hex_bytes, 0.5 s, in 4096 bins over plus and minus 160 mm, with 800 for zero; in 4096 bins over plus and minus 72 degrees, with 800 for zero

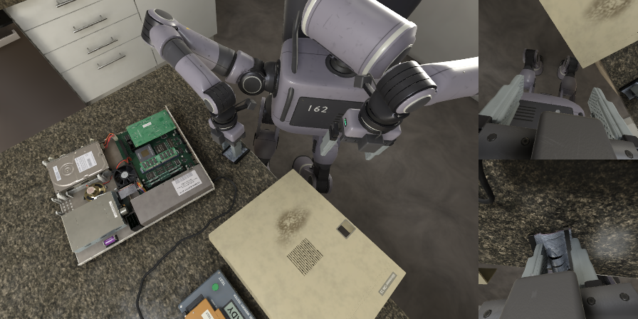R -7 670 351, 13 98 -14, -73 19 66, 36. L 261 493 257, 0 100 0, -100 0 9, 94. Camera 1598, 2 91 42, 100 -3 0

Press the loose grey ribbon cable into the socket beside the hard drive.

8548124E080981086CB99800800800800800800000
